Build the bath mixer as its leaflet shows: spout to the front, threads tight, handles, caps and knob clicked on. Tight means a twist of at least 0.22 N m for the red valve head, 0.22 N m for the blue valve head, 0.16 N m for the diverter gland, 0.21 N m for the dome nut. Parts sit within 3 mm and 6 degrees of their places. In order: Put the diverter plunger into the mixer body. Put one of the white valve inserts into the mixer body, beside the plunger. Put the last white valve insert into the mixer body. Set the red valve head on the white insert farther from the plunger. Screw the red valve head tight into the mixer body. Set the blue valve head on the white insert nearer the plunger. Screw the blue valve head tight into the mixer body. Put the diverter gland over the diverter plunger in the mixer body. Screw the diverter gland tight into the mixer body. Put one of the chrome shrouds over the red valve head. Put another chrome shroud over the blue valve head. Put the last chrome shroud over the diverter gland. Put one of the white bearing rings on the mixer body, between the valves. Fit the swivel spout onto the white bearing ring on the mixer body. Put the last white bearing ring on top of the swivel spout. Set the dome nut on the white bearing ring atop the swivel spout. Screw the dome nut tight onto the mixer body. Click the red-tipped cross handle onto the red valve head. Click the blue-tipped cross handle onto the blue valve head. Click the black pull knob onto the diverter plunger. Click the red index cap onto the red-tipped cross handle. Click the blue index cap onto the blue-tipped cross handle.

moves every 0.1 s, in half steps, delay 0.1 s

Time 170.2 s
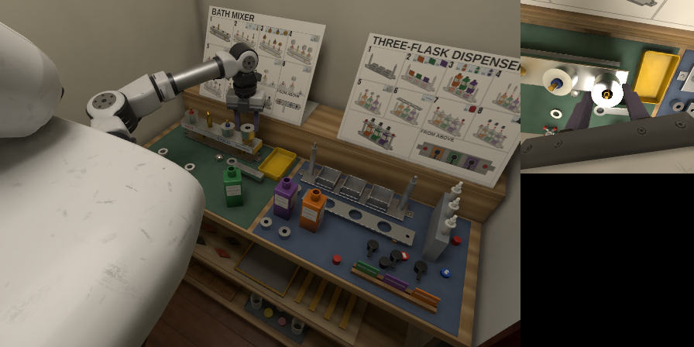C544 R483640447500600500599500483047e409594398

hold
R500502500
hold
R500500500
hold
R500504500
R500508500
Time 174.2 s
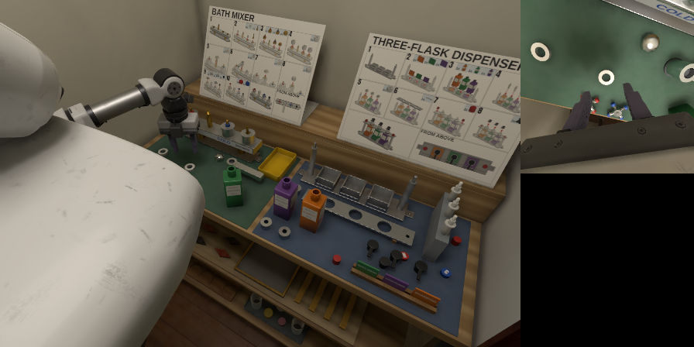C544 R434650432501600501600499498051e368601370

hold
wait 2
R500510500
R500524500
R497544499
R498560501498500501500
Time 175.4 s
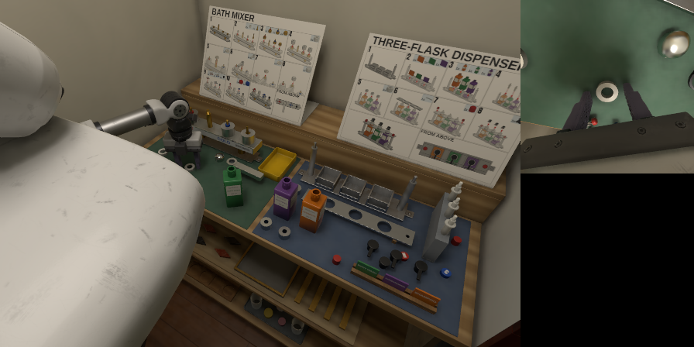C544 R434668432500600500600500498051e368610371

hold
hold
R500500500500500500472
hold
hold
hold
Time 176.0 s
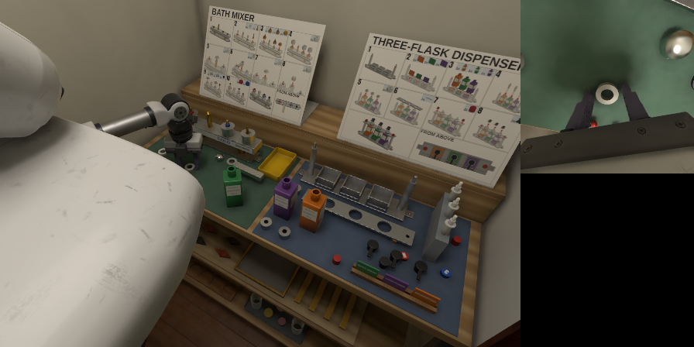C544 R434669432500600500600500498032e368610371

hold
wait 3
R500484500
R503464505
R509432523
R519406544500498500500
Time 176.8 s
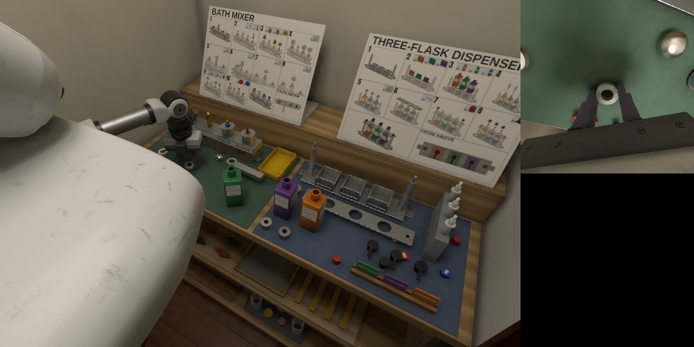C544 R434664432500600500600500498032e369606372

R530382575
R542374599501498502500
R549384611
R548406609502498499500
R537446592
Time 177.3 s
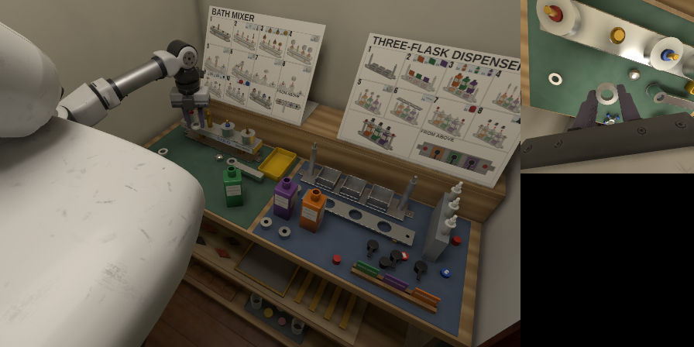C544 R443636452500600499600500500032e385593385

R526484568503498501500
R514514540
R506526518
R500522504
hold
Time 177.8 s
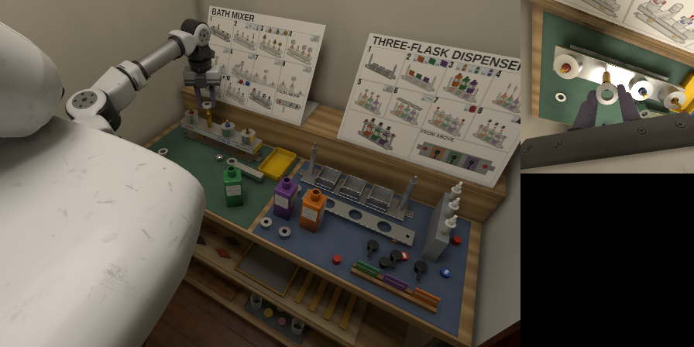C544 R449632467500600500600500501032e400592394

hold
hold
R498504501
R498508501
R498510501
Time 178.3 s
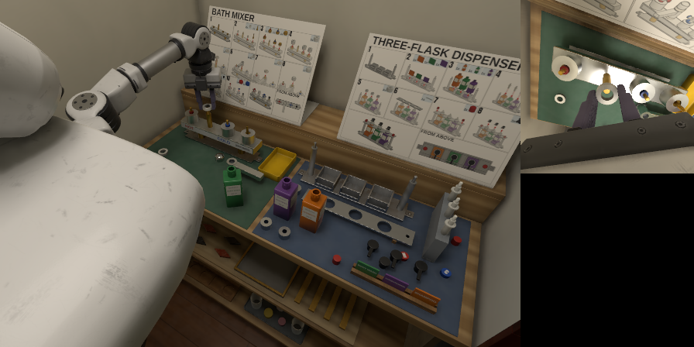C544 R449633468500600500600500501032e400592394

R498510501
R500510500
R500510500
R500512500
R500512500
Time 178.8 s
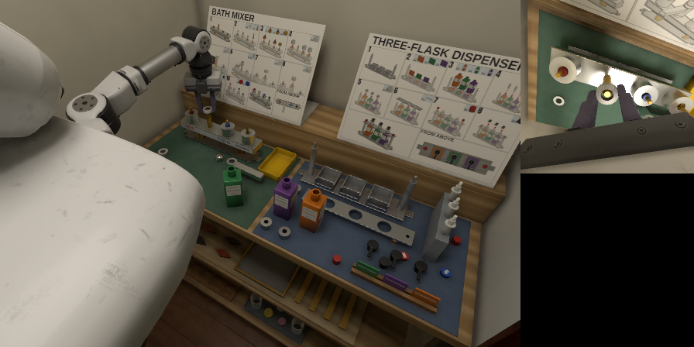C544 R449636468500600500600500501032e400594394

R500510500
R499510498
R499512498
R500512500
R501508502
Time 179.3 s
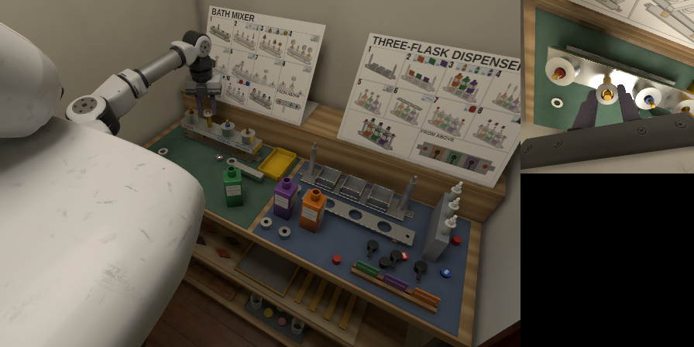C544 R449639467500600500600500501032e399595394

R500504500
hold
R500500500
hold
R500504500
R500514500
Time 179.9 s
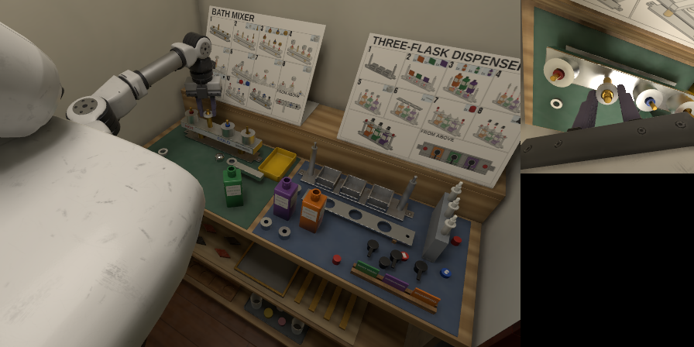C544 R449640468500600500600500501032e399595394

R500526500
R500534500
R500536500
R500534500
R500530500
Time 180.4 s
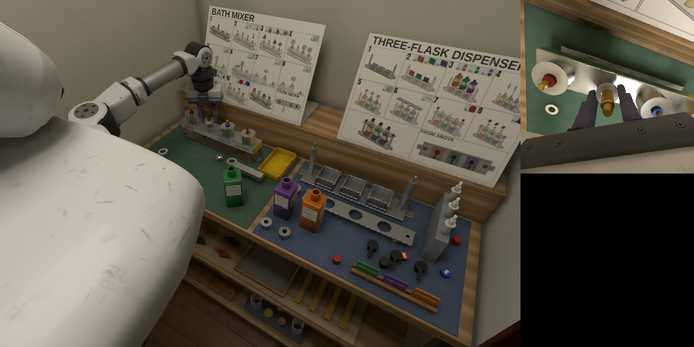C544 R449648468500600500600500501032e398599394

R500522500
R500514500
R500506500
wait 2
R500502500500500500513
hold
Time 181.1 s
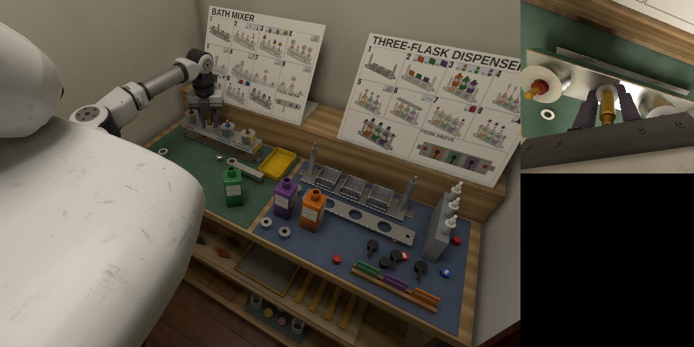C544 R449651468500600500600500501032e397601394

hold
hold
hold
hold
R498492501
R498478501
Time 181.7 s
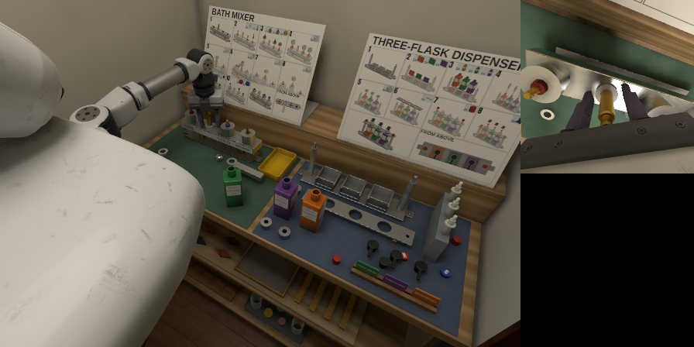C544 R449651468500600500600500501045e397601394

R502450499500498500503
R502420496500496500500
R509406483500486500504
R520414463500468500500
R534442439500444500500
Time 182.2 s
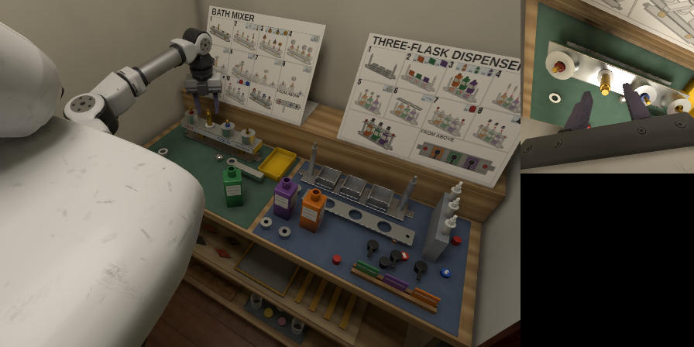C544 R451632464500600500599500513049e398591393

R547478414499422498500
R554518399497408499500
R557552392497400499500
R555576396497404499503
R549586406499414498500
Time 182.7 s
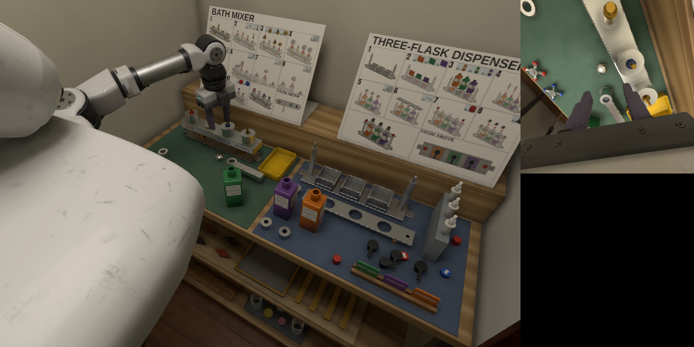C544 R463636442499600501565500576049e392587388

R538578427499434498500
R524556454497458499500e495520503
R512530477497478499500
R507514491499492498500
hold
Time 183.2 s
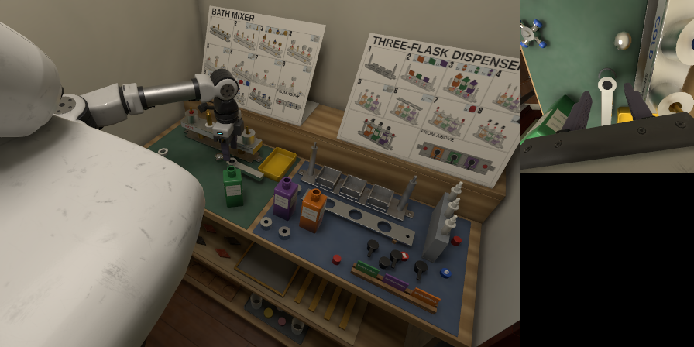C544 R470650428500600500527500596052e390591388

R500500500
hold
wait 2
R500508500501500502500
R500516500502500503500
R500530500503502505500
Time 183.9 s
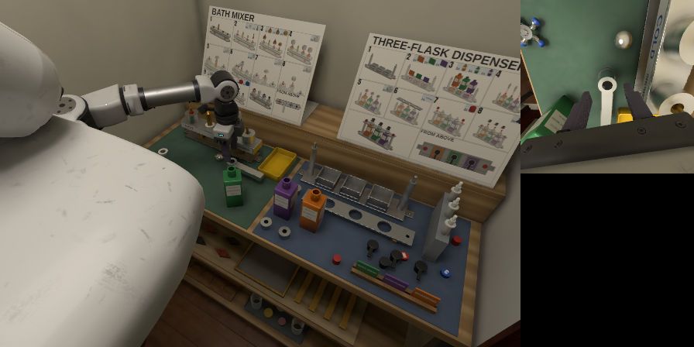C544 R470652428499600501528500596052e390591388

R498540501504502507500
R498544501
R498540501
R498528501
R500516500
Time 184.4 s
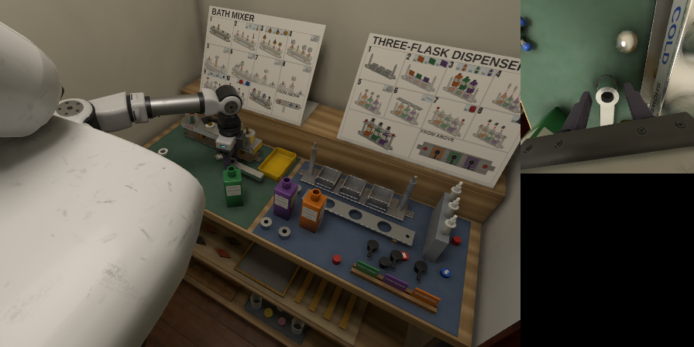C544 R470662428496600502528499596052e391595389

hold
hold
R500500500
hold
R500500500500500500471
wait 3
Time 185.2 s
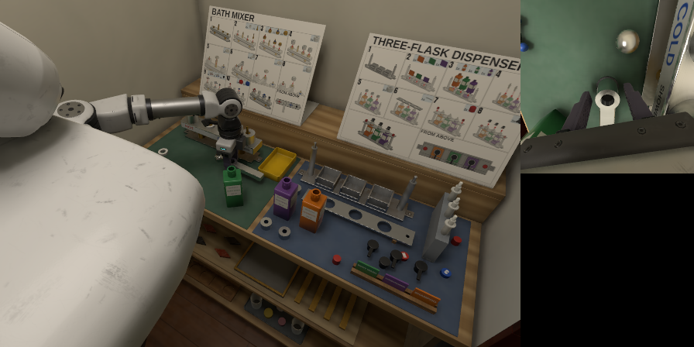C544 R470662428496600503528499596052e391595389

hold
hold
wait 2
R500486500
R500468500
R499436503499502498500
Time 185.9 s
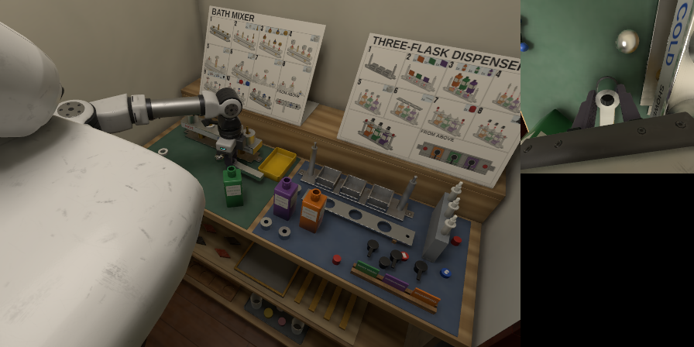C544 R470661428496600503528499596032e391594389

R497410506498508497500
R488386523498524497500
R478378541498546497500
R466386564496570498500
R458404583496588498500
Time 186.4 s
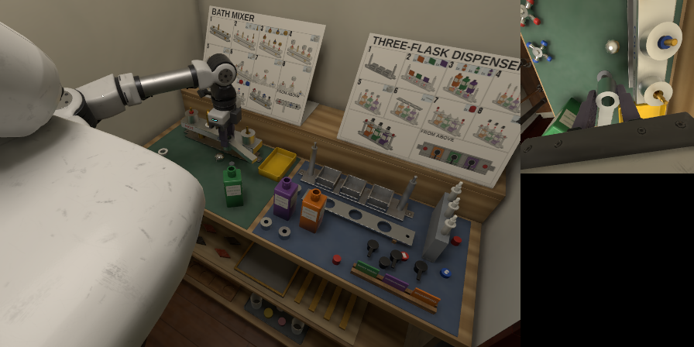C544 R468638433498600502546499589032e391586387

R453436590499600498500
R451466594500604500500
R451486594501602502500
R452498588501596502500
R461510572503580501500
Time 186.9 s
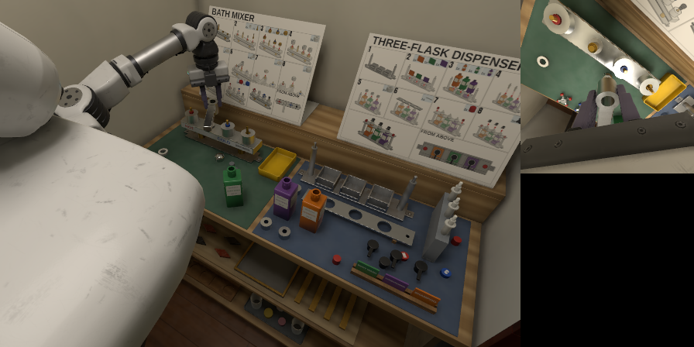C544 R454622458500600499599500513032e399588392

R471518554503558501500
R483524531501534502500
R494528513501514502500
R499520503
R500506500500500500500
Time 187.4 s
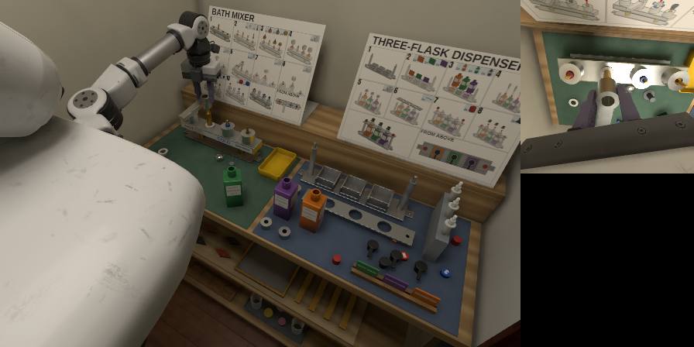C544 R449627467500600500597500476032e401591394

hold
hold
R501502502494496501500
R501502502488492503500
R501502502486490504500
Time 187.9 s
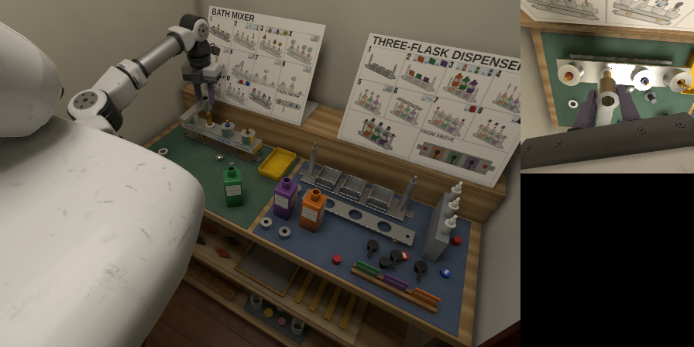C544 R449628468500600497597500478032e404591395

R501500502489490504500
R500500500492494502500
hold
hold
hold
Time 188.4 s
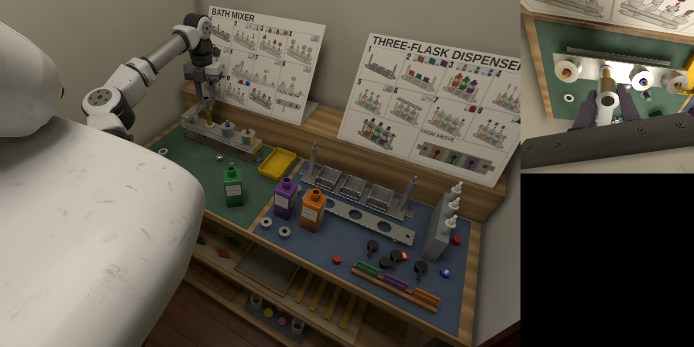C544 R449629468499600490599500483032e408591397

R500500500
R499504498e498492497
R499508498e494494494
R499508498e495492496
R500508500e499494498
R500508500
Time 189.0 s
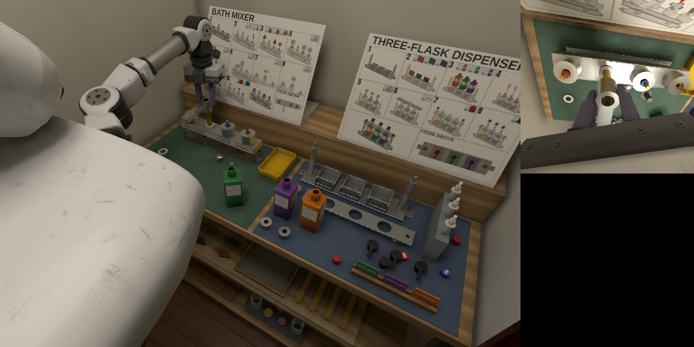C544 R449630468499600490599500483032e407590396

R500510500
R500510500
R500508500
R500508500
R500512500
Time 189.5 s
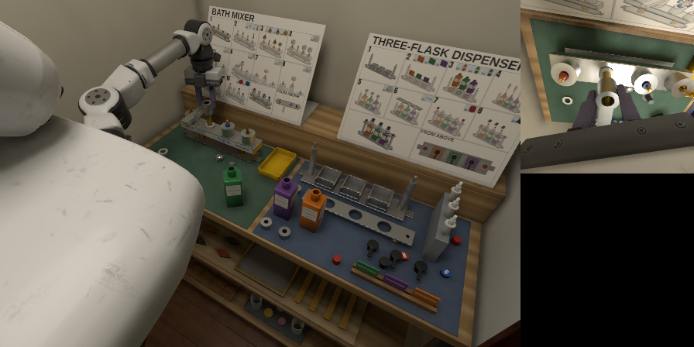C544 R449633468499599490599500483032e406591396

R500500500
hold
hold
hold
R501498502
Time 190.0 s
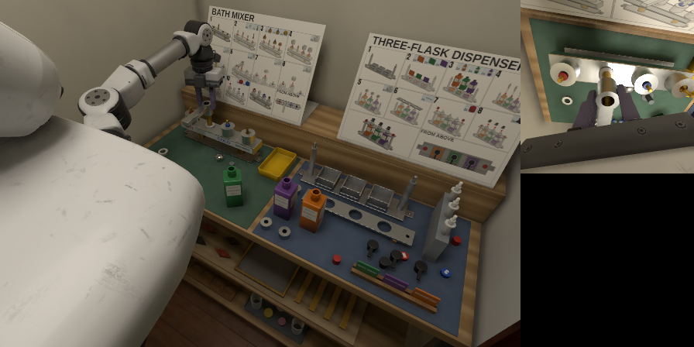C544 R449633468498600490599500483032e406591396

hold
hold
R501502502
R501506502
hold
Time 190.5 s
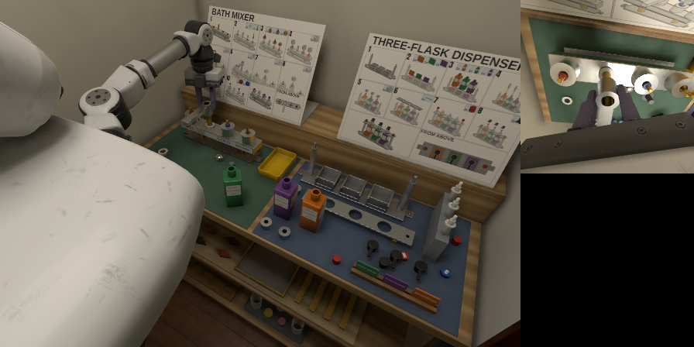C544 R449633468498599490599500483032e406591396

hold
hold
R501502502
R501506502
hold
R501504502
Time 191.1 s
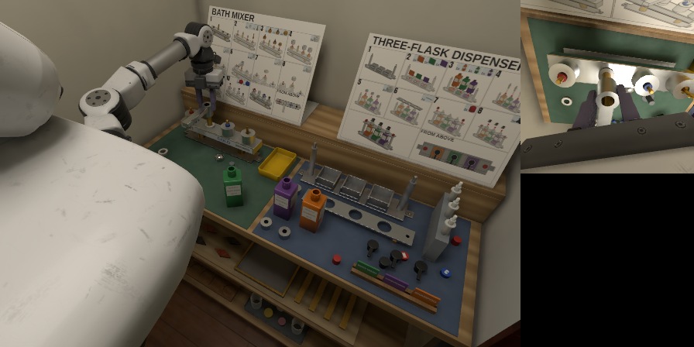C544 R449635468498599490599500483032e406592396

hold
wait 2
R501508502
R501518502
R501526502
R501530502
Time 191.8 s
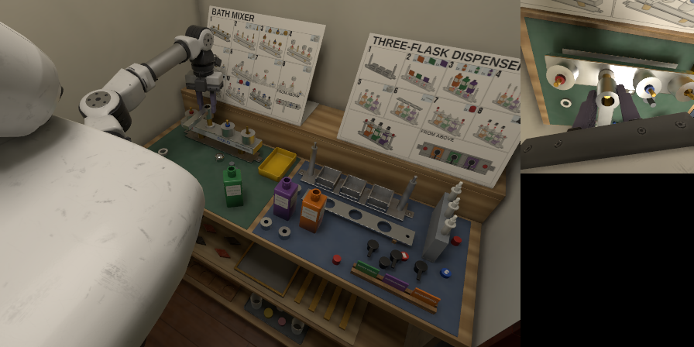C544 R449637468498599490599500483032e406593396

R500530500
R500528500
R499522503
R501514502
R501508502
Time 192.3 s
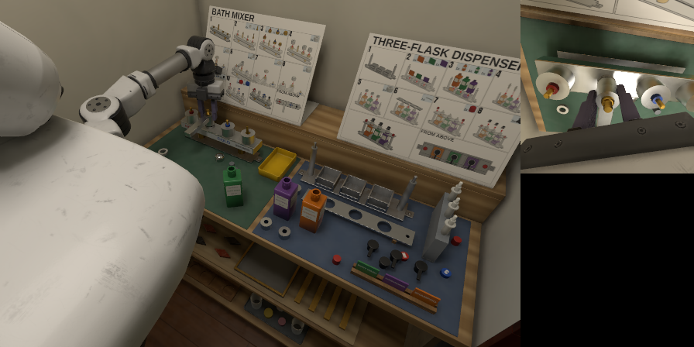C544 R449644468498599490599500483032e404596397

hold
hold
R500500500500500500500
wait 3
R500498500
hold
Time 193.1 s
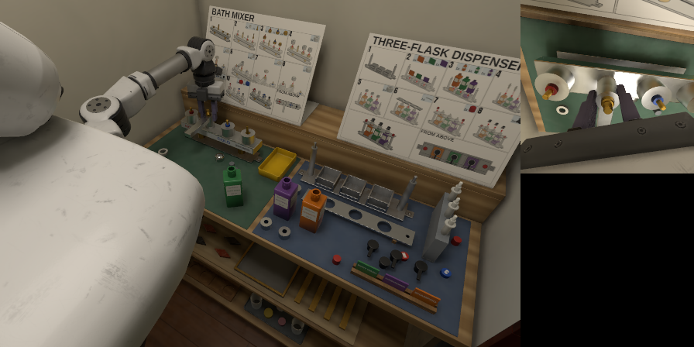C544 R449644468498599490599500483032e404596397

hold
hold
R500500500500500500513
hold
hold
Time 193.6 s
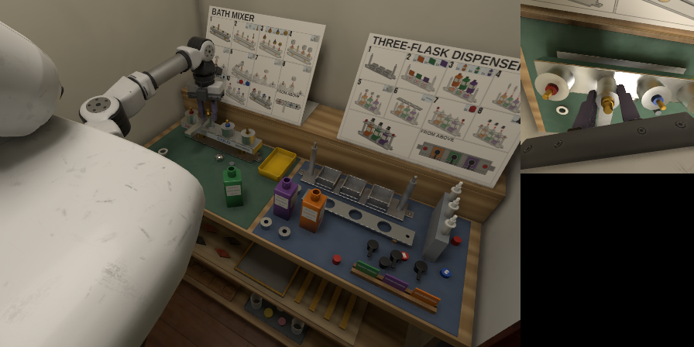C544 R449644468498599490599500483032e404596396

hold
hold
hold
R500496500
R500482500
R497460499502500499504
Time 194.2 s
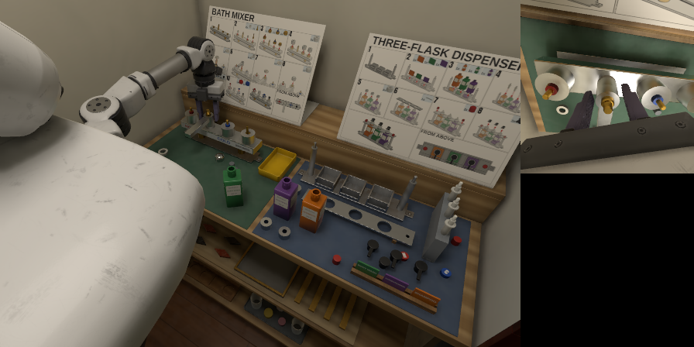C544 R449644468498599490599500483045e404596397

R484434496502498499500
R462424487503496501506
R432448475504492500500
R405488465504490500504
R388534459506488499500
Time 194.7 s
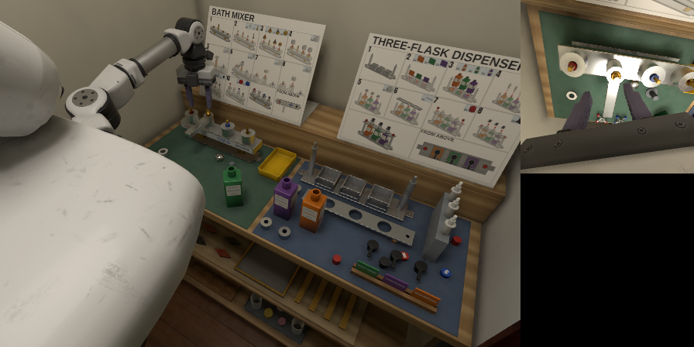C544 R438630464499600493599500487051e393589389

R384566457506488499500
R387582457506488499500
R400580464506488499500
R428560472504492500500
R456536484503496501500
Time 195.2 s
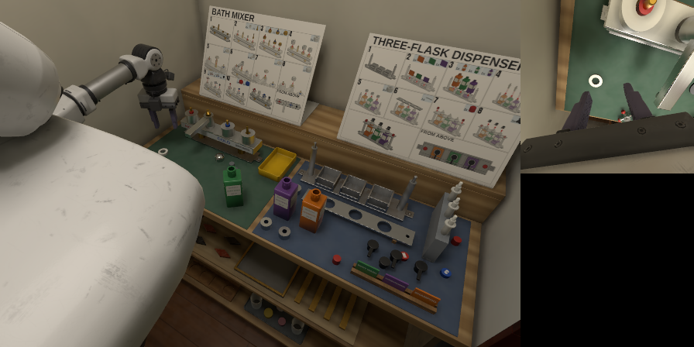C544 R412645454500600499600500497051e373597375

R480516493
hold
hold
R500502500500498500500
R500510500500488500500
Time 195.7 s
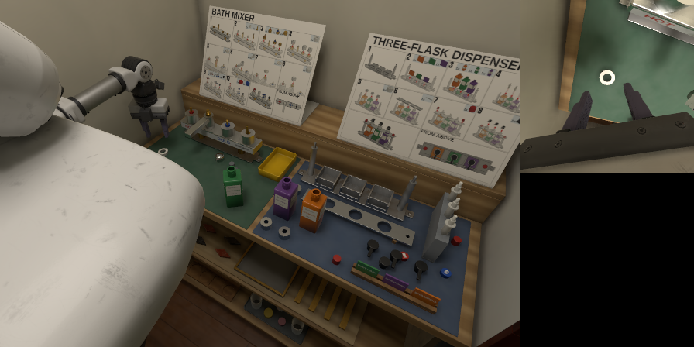C544 R406650452500600500600500499051e369600371

R500524500500476500500
R499544498500466500500
R499560498499464498500
R500566500499476498500
R500562500500490500500
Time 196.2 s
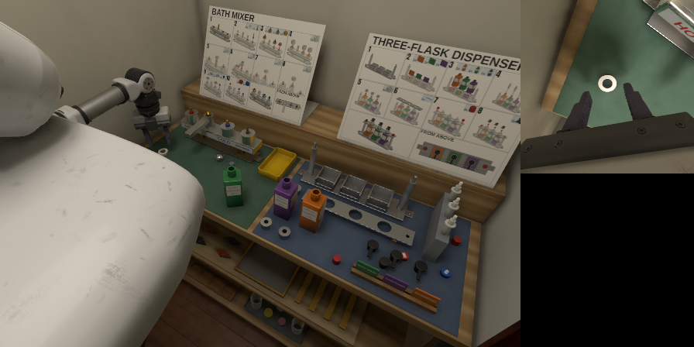C544 R406662452501600500597500524051e368605370

R502544499
R500524500
R500510500
hold
hold
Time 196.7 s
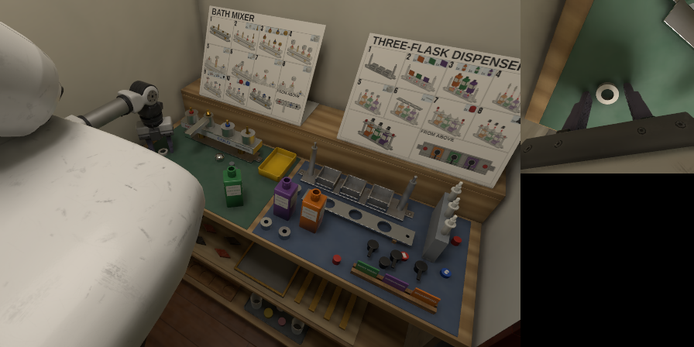C544 R406669452500600500597500525051e368608370

hold
R500498500500500500471
hold
R500500500
hold
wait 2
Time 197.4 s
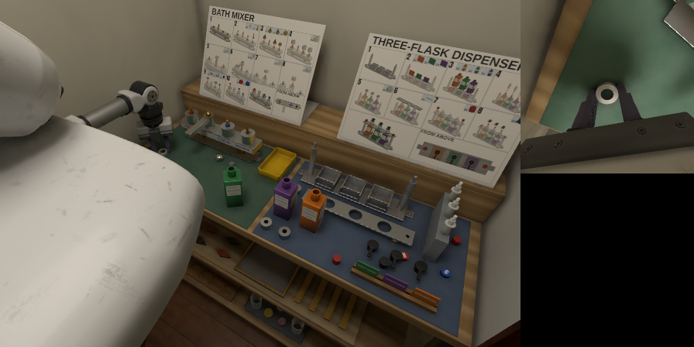C544 R406669452500600500597500525033e368608370

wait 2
R500488500
R503472501
R515446505
R533424513
R557400522
R580386530
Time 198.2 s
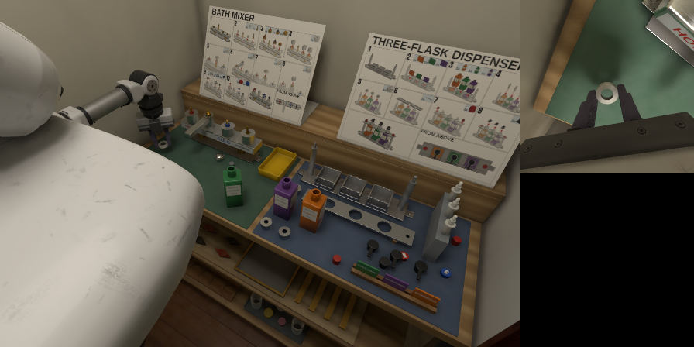C544 R410658453500600500597500525033e370603372

R597386536
R606396538
R607420540
R601448538
R583482530
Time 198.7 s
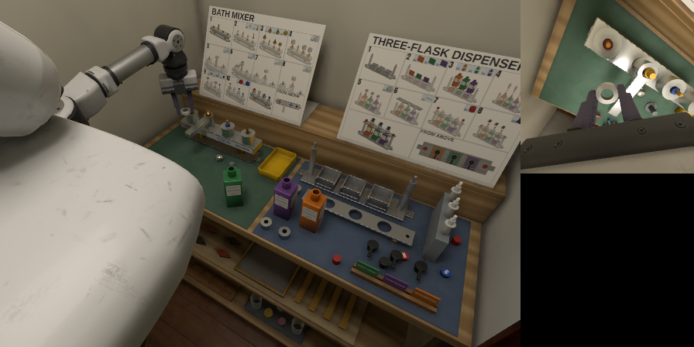C544 R437630463500600500597500525033e393588389

R563510524
R536522514
R517524506
R505516501
hold
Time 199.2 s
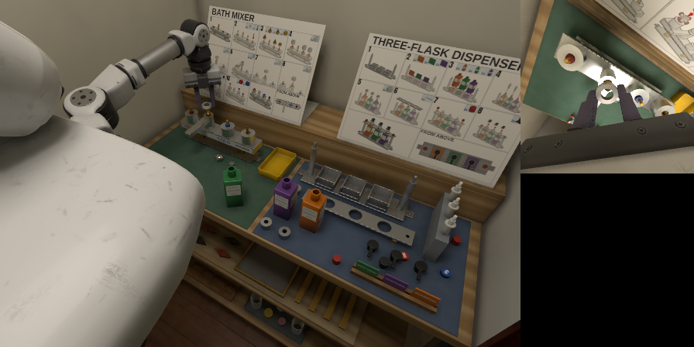C544 R449632467500600500597500525033e400590393

hold
hold
R500502500
R497508499
R497510499
R498510501
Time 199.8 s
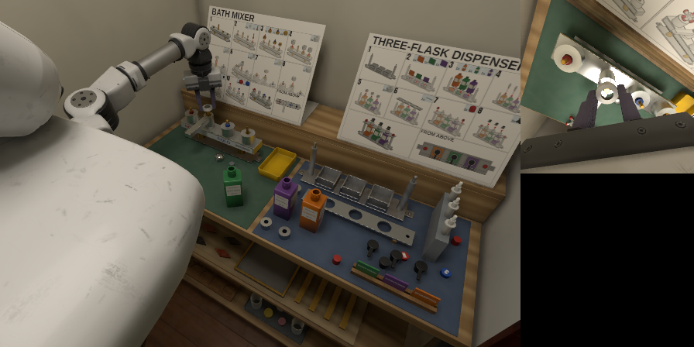C544 R449634467500600500597500525033e400590393

R500510500
R502512499
R500512500
R500510500
R500510500
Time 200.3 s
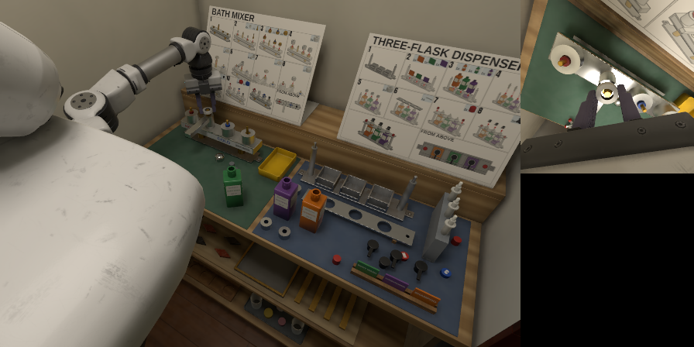C544 R449636467500600500597500525033e399591393

R500510500
R500512500
R500512500
R500508500
hold
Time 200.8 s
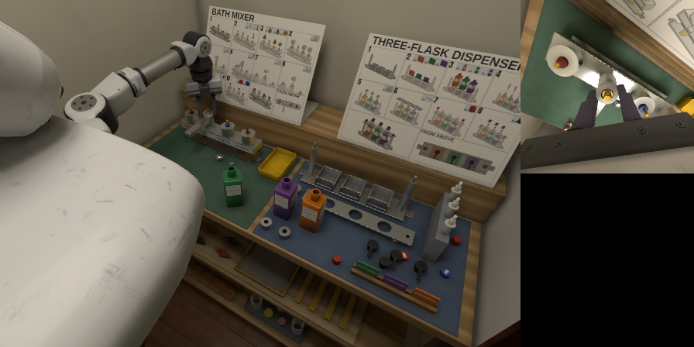C544 R449639467500600500597500525033e399593393

hold
R500504500498500501513
hold
hold
R500502500
hold
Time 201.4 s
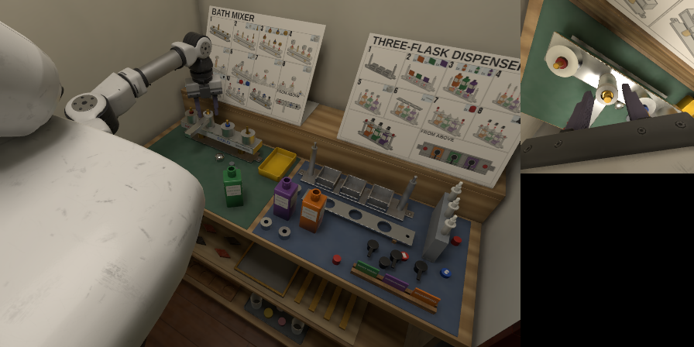C544 R449640467500600500597500525046e399593394

hold
R500490500
R500476500
R503458489503502501503
R508446474507508500500
R514456452515514503504
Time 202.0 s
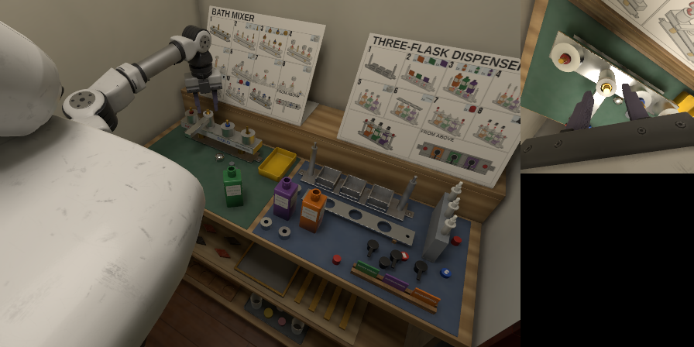C544 R449633466500600501597500524046e399591393

R522484427521520504500
R525520409525524504500
R527552403526526501500
R526574413522524501500
R521584432516518500500
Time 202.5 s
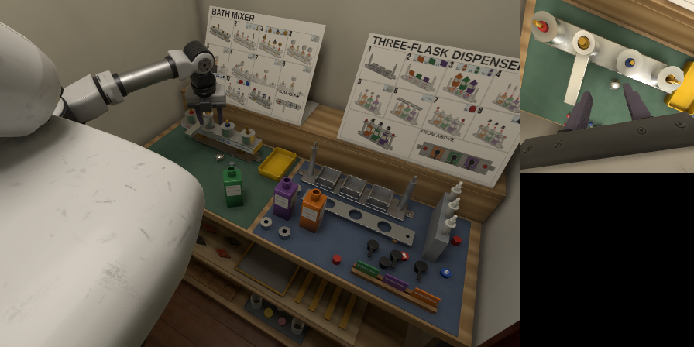C544 R455636446499597523600500504050e384587382

R512574458511510498500
R505550481
R503528494500502500500
R502512499
hold
